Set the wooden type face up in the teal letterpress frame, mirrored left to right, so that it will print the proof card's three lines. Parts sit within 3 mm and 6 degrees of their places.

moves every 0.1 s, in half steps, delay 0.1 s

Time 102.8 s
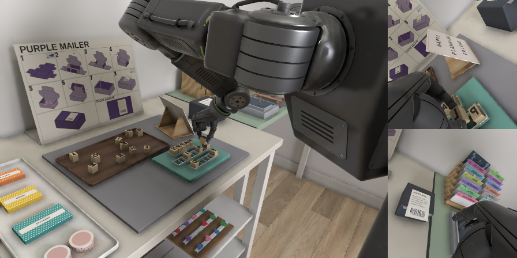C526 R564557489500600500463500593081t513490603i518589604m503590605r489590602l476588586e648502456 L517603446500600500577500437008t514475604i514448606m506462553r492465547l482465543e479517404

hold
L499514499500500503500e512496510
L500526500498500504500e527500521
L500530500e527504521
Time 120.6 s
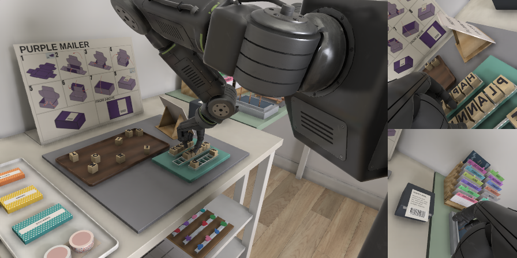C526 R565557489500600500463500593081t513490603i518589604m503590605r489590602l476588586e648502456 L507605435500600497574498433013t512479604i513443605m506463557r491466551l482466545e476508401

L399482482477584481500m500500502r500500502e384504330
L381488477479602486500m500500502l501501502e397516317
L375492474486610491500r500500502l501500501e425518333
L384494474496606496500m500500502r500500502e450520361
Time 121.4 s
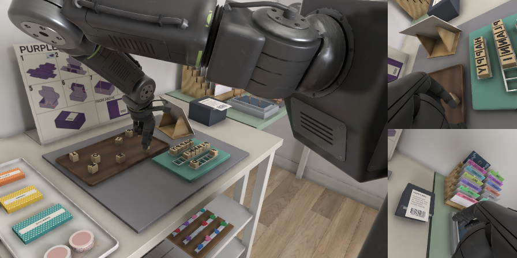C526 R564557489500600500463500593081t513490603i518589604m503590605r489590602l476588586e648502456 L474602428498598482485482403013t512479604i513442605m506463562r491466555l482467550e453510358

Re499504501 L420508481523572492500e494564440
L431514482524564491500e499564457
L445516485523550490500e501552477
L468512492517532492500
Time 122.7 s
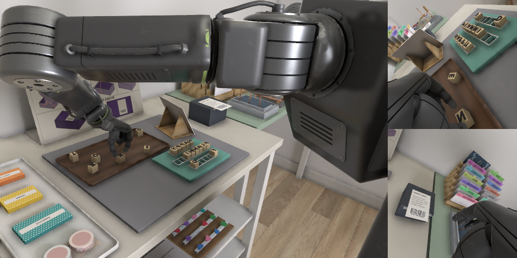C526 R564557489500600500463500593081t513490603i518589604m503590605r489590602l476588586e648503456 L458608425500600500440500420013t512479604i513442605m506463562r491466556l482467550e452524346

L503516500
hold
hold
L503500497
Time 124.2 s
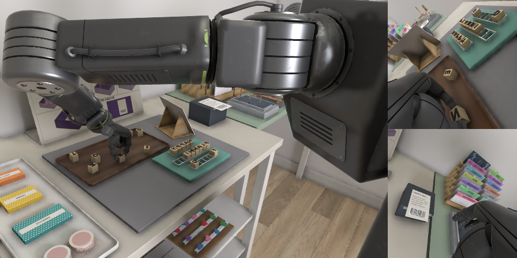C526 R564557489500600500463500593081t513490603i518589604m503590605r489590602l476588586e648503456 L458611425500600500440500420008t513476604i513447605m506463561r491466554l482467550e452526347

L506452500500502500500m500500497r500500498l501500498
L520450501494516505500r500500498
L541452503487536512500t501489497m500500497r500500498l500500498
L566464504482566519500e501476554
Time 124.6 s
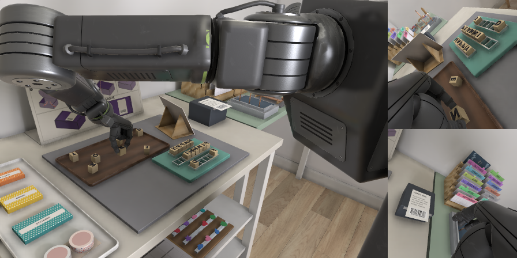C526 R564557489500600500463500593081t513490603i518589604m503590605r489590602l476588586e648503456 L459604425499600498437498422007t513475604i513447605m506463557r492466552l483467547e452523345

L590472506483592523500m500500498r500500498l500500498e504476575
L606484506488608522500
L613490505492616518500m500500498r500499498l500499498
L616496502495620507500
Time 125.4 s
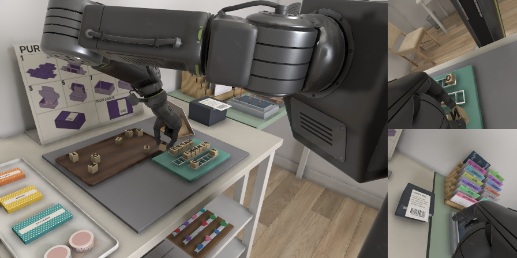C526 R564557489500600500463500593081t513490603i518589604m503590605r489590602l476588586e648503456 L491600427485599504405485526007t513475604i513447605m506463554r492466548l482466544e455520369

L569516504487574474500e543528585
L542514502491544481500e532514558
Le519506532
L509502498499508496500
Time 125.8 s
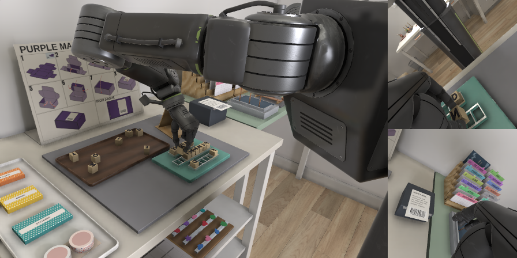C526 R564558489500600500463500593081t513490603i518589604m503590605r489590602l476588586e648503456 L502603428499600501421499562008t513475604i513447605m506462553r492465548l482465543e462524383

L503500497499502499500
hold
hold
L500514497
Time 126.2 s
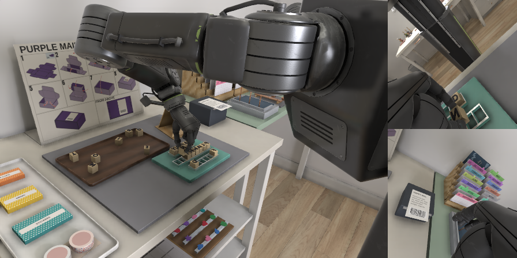C526 R564557489500600500463500593081t513490603i518589604m503590605r489590602l476588586e648502456 L502603428500600500423500563008t513475604i513447605m506462553r492465548l482465543e463524385

L500526497501500501500
L500532497
L501528499
L501522499
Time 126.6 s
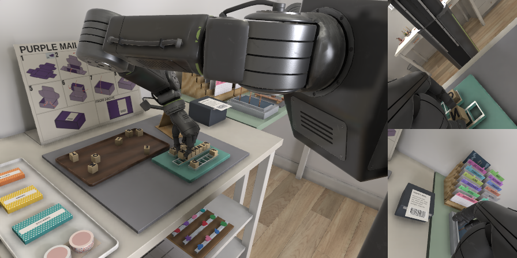C526 R564557489500600500463500593081t513490603i518589604m503590605r489590602l476588586e648502456 L502606428500600500423500563008t513475604i513447605m506462553r492465548l482465543e463526385

L501518499
hold
hold
hold
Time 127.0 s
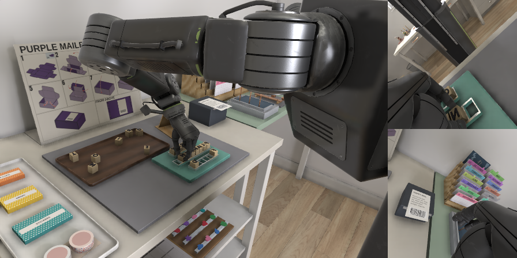C526 R564557489500600500463500593081t513490603i518589604m503590605r489590602l476588586e648502456 L502609428500600500423500563008t513475604i513447605m506462553r492465548l482465543e464528386

hold
Lt500492497i501509497r500499499
Lt500497499i500503499r500499500
Lt500501500i500499500r500501500
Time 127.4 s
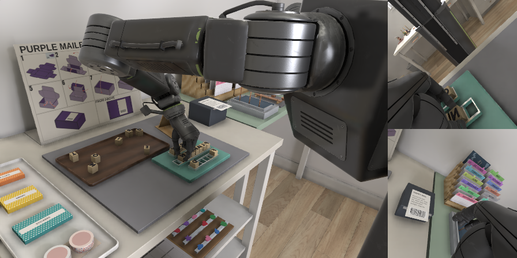C526 R564557489500600500463500593081t513490603i518589604m503590605r489590602l476588586e648502456 L502610428500600500423500563008t512475604i513447605m506462553r492464547l482465543e464528386

Lt500501500i500499500r500501500
L500496497t500502500i500498500
L500492497t500502500i500498500
L500478497t500503500i500497500
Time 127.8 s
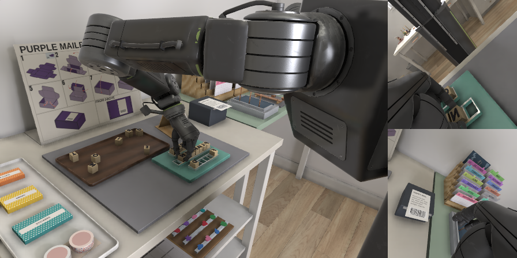C526 R564557489500600500463500593081t513490603i518589604m503590605r489590602l476588586e648502456 L502609428500600500423500563011t512477604i513445605m506462553r492465547l482465543e464528386

L500466500501498501500m500501503r500500503l500500501
L490462512507486507500m500500505r500501503l500502504
L475466529514470512500m500500505r500501506l500501503e487470482
L451474553521446516500m499500505e484474477
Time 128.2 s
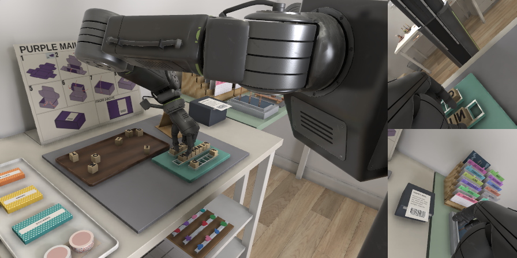C526 R564557489500600500463500593081t513490603i518589604m503590605r489590602l476588586e648502456 L502605428499600501422498562014t512479604i513442605m506463555r492465549l482466544e463526384

L432482574522424518500m499500502l501501503e487476480
L419488589522410515500m500500502r500500502
L411492598519404512500m500500502
L408496601518402505500r500500502l500500502
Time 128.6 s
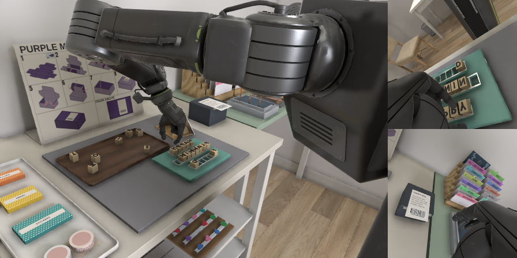C526 R564557489500600500463500593081t513490603i518589604m503590605r489590602l476588586e648503456 L490602441486599510404484524015t512480604i513442605m505462560r492466554l482467548e460522381

L407498602518400499500
L405504601520400489500m500500501e508522512
L407510597523404484500
L420518582523420481500
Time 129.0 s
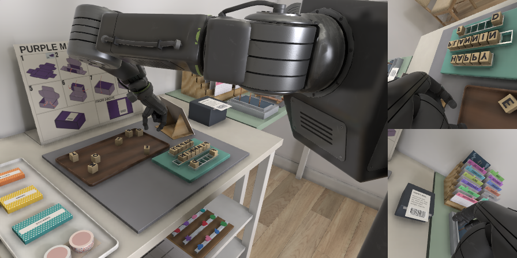C526 R564557489500600500463500593081t513490603i518589604m503590605r489590602l476588586e648503456 L477602455482598509404484476015t512480604i513442605m505463561r492466556l482467550e461524381

L439524561523440481500m500501501
L463520534516462488500
hold
hold
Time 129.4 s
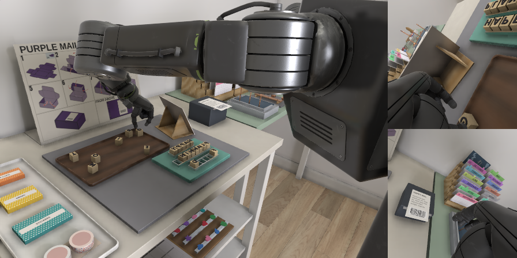C526 R564557489500600500463500593081t513490603i518589604m503590605r489590602l476588586e648503456 L466605467487598514419498441014t512480604i513442605m505464562r492466556l482467550e462530382

L500500500503498500500
hold
hold
L501512499501502501500
L500524497
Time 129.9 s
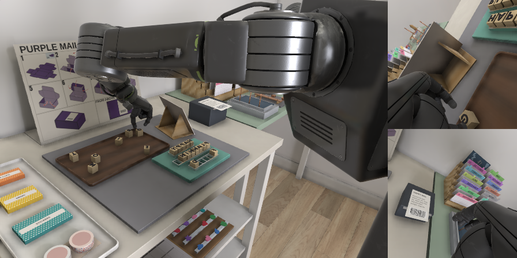C526 R564557489500600500463500593081t513490603i518589604m503590605r489590602l476588586e648503456 L465606467487598516421500438014t512480604i513442605m505464562r492466556l482467550e462531382

L500530497
L500528497
hold
L501508499
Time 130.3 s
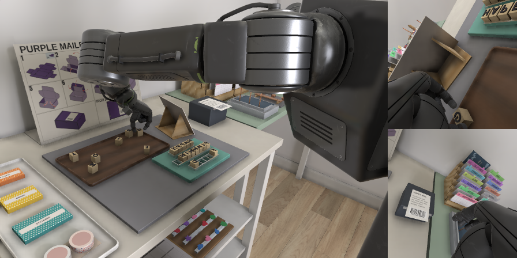C526 R564557489500600500463500593081t513490603i518589604m503590605r489590602l476588586e648503456 L465610467487598516421500439014t512480604i513442605m505464562r492466556l482467550e463534383

hold
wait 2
Lt501498500i500503500
Lt500496500i500506500
Lt500496500
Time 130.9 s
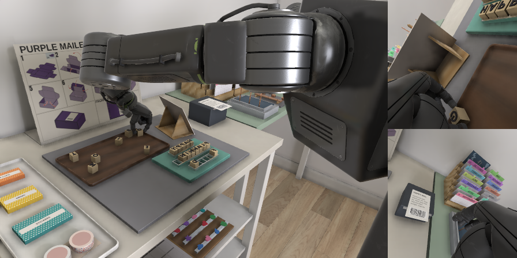C526 R564557489500600500463500593081t513490603i518589604m503590605r489590602l476588586e648503456 L465611467487598517421500439014t512479604i513442605m505464562r492466556l482467550e464535383

Lt500496500i500506500
Lt500501500i500502499
L501496499t501496499i501506498m500500499r500500499l500500499
L501490499t501491498i502510497m500500497r500500497l500500498
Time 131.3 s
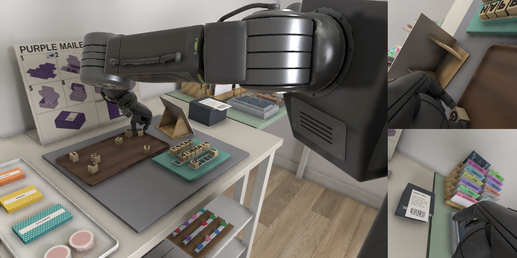C526 R564557489500600500463500593081t513490603i518589604m503590605r489590602l476588586e648503456 L465611468487598517421500439009t512477604i513447606m505464562r492466556l482467550e464535383

L501480499t501487497i502511497l501500498
L502466496m500500497l501500498
L503452494500498500500t501487496i501511496m500500497r500500498l501499498
L512448486495484507500r500500498e482440487
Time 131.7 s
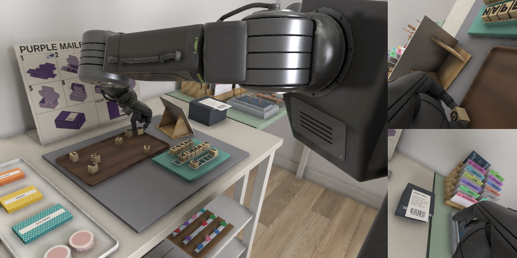C526 R564557489500600500463500593081t513490603i518589604m503590605r489590602l476588586e648503456 L465609468487598517421500439007t513476604i513448605m505464559r492466553l483467548e463533382

L524454475490468512500m500500497r500500498l500500498
L534466466487456512500
L540478461488448511500i502512496m500500497r500500498l500500498
L541484456488446508500
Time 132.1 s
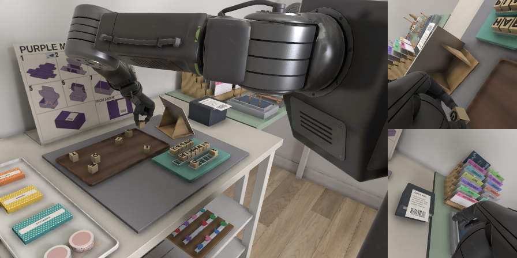C526 R564557489500600500463500593081t513490603i518589604m503590605r489590602l476588586e648503456 L467602465480597510430493429007t513476604i513448605m506463556r492466551l483467546e460522380

L540488452487444507500m500500498r500500498l500499498e530394535
L539492448487440504500e520430519
L540496444489436502500e499476490
L543498447491432502500m500499499r499499499l500499499e481518471
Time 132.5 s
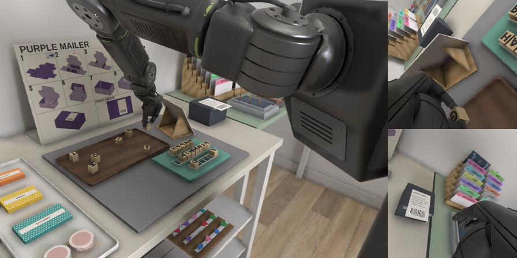C526 R564557489500600500463500593081t513490603i518589604m503590605r489590602l476588586e648503456 L474600458475597497454485413007t513476604i513448605m506463554r492466549l482466544e463505384

L549498441494422503500e472548461
L555496433498408504500e472572461
L561496422503398503500e481566474
L564494416510392505500r500499499e492554491
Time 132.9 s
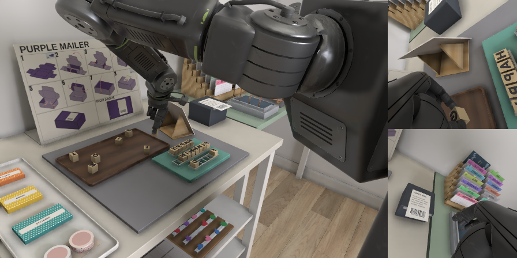C526 R564557489500600500463500593081t513490603i518589604m503590605r489590602l476588586e648503456 L482600447478596482492479402008t513476604i513448605m506462553r491466548l482465543e459511378

L569498412517390506500e508534523
Re499502501 L574504410522390509500e533502565
L568510418524404514500e564456607
L552516433521424516500e592434630
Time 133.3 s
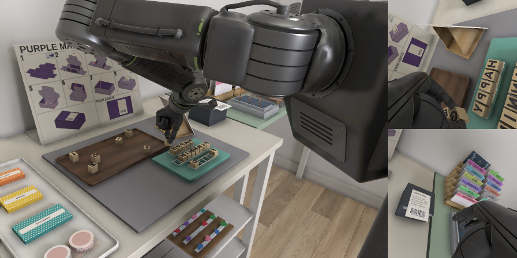C526 R564557489500600500463500593081t513490603i518589604m503590605r489590602l476588586e648503456 L493600434488597478549486414008t513476604i513448605m506462553r492465547l482465543e459517379

L530514453515448516500e589434611
L511508474e562454570
hold
hold
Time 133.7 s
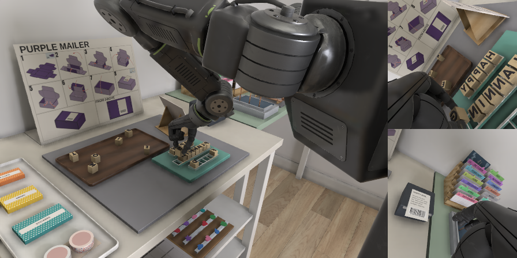C526 R565558489500600500463500593081t513490603i518589604m503590605r489590602l476588586e648503456 L500603426488598484576499435008t513476604i513448605m506462553r492465547l482465543e471508396

hold
hold
L499502499
L499514499497498503500e514502515
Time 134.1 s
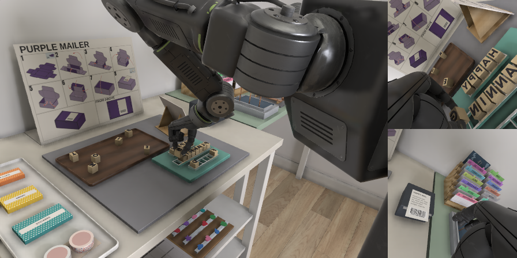C526 R564557489500600500463500593081t513490603i518589604m503590605r489590602l476588586e648503456 L500603425487598484577500436008t513476604i513448605m506462553r492465547l482465543e473507398

L499528499496498504500e530506530
L500532497e531508531
L501528499
L501522499
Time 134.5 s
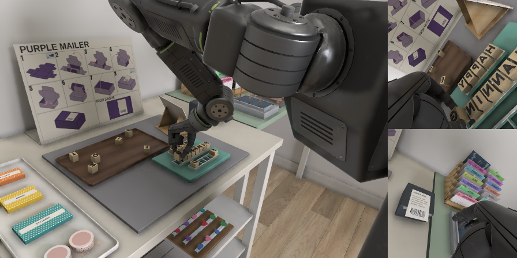C526 R564557489500600500463500593081t513490603i518589604m503590605r489590602l476588586e648503456 L499605425486597482578500437008t513476604i513448605m506462553r492465547l482465543e476508401

L499518499
hold
L500506497
hold
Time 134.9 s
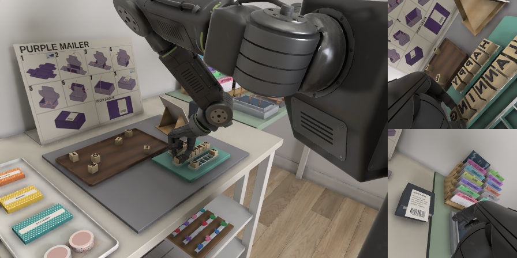C526 R564557489500600500463500593081t513490603i518589604m503590605r489590602l476588586e648503456 L499609425485597482578500437008t513476604i513448605m506462553r492465547l482465543e477510402

hold
hold
Lt501494499i501506499
Lt501500500i500501500
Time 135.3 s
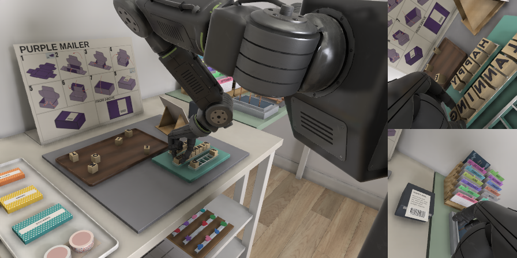C526 R564557489500600500463500593081t513490603i518589604m503590605r489590602l476588586e648503456 L499610425485597482578500437008t513476604i513448605m506462553r492465547l482465543e477510402

Lt500501500i500499500
Lt500502500i500499500
L500496497t500502500i500498500
L500492497t500502500i500498500
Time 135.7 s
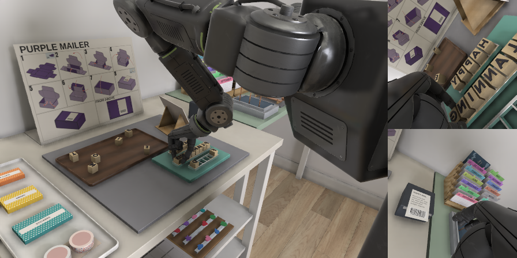C526 R564557489500600500463500593081t513490603i518589604m503590605r489590602l476588586e648503456 L499610425485597482578500437011t513478604i513446606m506462553r492465547l482465543e477510402

L500478497
L497466500i500497500m500501504r500500503l500500502
L485462514501500499500m500502506r500501503l500501502
L466466531504500496500m500501507r500501506l501502505
